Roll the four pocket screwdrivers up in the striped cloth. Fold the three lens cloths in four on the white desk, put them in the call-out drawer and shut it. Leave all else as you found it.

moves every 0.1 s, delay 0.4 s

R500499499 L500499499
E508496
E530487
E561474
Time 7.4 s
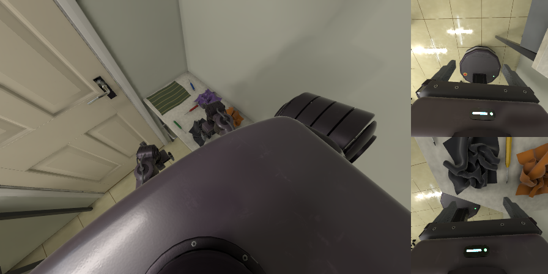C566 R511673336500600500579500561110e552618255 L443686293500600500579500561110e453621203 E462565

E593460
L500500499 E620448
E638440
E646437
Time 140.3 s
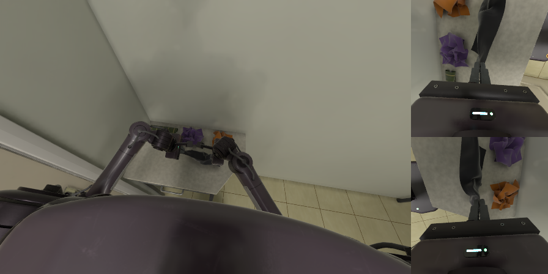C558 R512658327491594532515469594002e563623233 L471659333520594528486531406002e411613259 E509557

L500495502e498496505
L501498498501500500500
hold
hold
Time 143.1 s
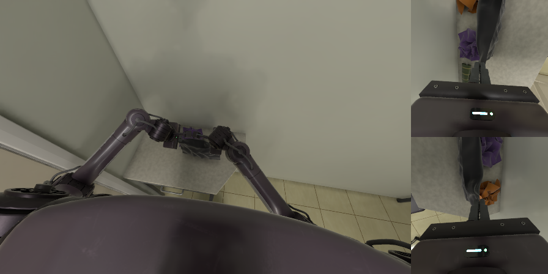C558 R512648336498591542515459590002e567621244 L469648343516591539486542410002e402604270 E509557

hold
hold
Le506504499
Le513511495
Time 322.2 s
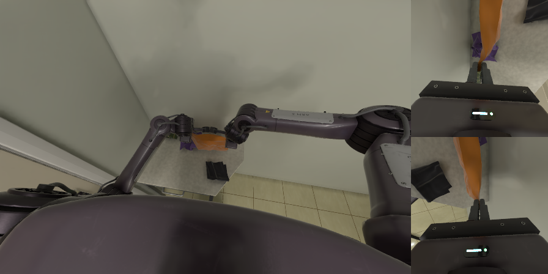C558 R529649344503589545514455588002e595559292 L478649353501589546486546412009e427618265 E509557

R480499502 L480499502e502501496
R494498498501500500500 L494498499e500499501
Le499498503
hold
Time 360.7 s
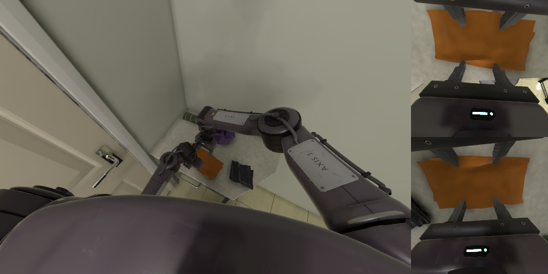C558 R499679338493599489419500558064e548569300 L487679321510599514581500442064e438622235 E509557

R499508498499499501500 L501509502
R497510497 L501511503501500499500
R498510498 L501510503501499499500
R499508498 L501507501
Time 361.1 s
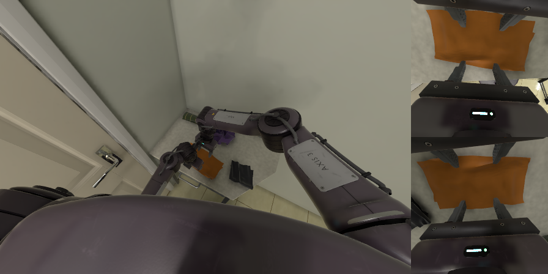C558 R499679338492599489419500558064e548569300 L487679321510599514581500442064e438622235 E509557

R500504498 L501504499
R501503498 L501503498
R502503499 L501503499
R501503499 L500503500
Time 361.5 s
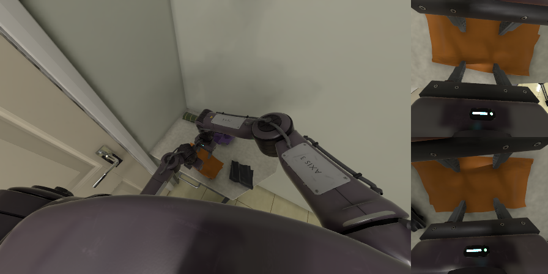C558 R498683338492599488418500557064e544572298 L487683322511598515582500442064e436622237 E509557

R501502499 L500503499
R501501498
hold
hold
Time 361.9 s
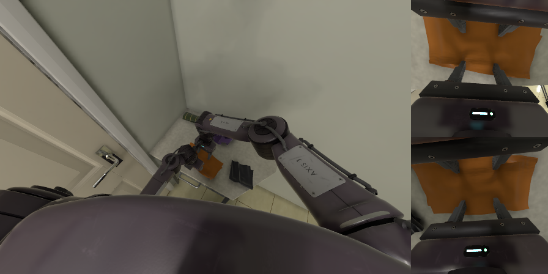C558 R498686338492599488418500557064e542574297 L487685322511598515582500442064e435622238 E509557

R501500498499500500492 L501500499500500500493
hold
hold
hold
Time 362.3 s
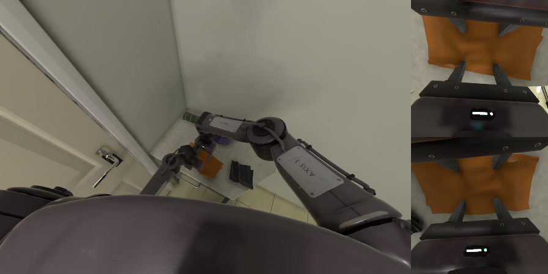C558 R498686338492599488418500557064e542575297 L487686323511598516582500442064e434622238 E509557

hold
R501500498500500500500
R501500498500500500493 L500500499500500500492
hold
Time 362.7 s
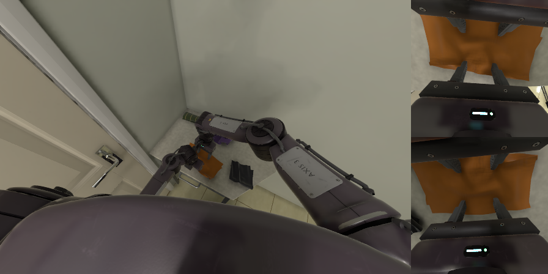C558 R498686338492599488418500557060e541575297 L487686322511598515582500442057e435622238 E509557

hold
hold
R502500498500500500493 L501500499500500501493
hold
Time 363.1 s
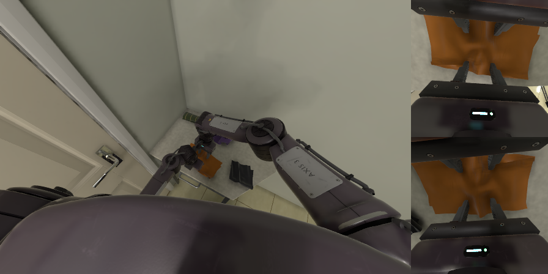C558 R498686338492599488418500557049e541575297 L487686322511598515582500442049e435622238 E509557

hold
hold
R502500498500500500492 L500500499501500500493
hold
L501500499500500500500
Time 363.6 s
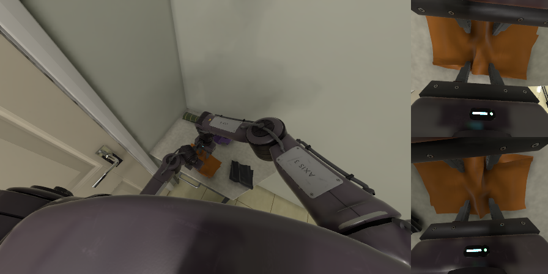C558 R498686338492599488418500557042e541575297 L487686322510598515582500442042e434622239 E509557

hold
hold
R501500498500500500493 L500500500500500500493
hold
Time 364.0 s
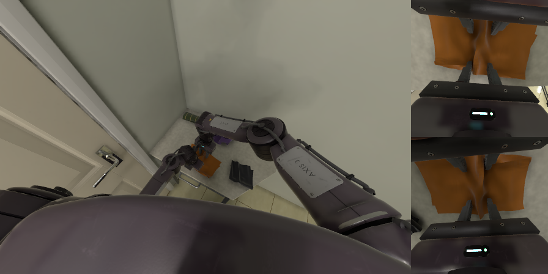C558 R498686338491599488418500557034e542575297 L487686322511598516582501442035e434622238 E509557

hold
L501500499
R501500498500501500493 L501500499500500500493
hold
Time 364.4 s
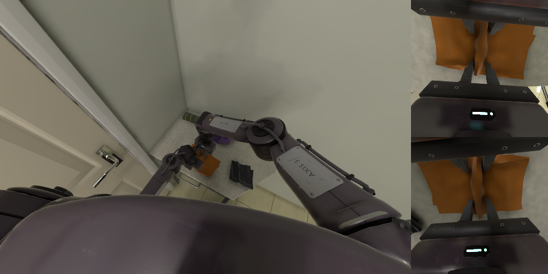C558 R498686338492599488418500557028e542575297 L487686322511598515582500442028e434622238 E509557

R502500498500500500500
hold
hold
R501500498500500500493 L500500499501500500493
hold
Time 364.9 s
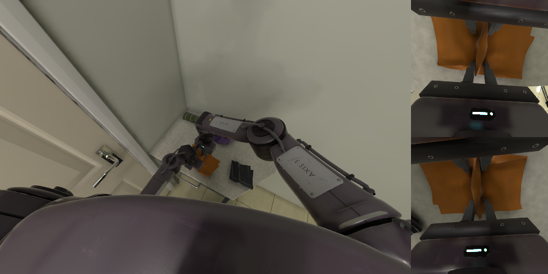C558 R498686338492599488418500557021e542575297 L487686322511598515582500442021e435622238 E509557

hold
hold
R501500499500500500494 L501500499500500500494
hold
R502501498
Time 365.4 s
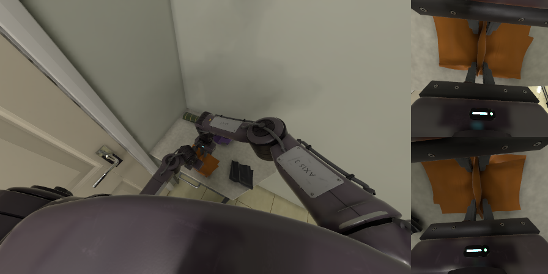C558 R498686338492599488418500557014e542575297 L487686322511598516582500442014e434622238 E509557

hold
hold
L501500500500500500495
hold
L500500499
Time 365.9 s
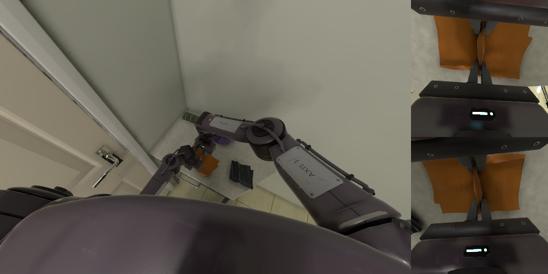C558 R498686338492599488418500557008e541575297 L487686322511598516582500442006e434622238 E509557

hold
hold
hold
hold
hold
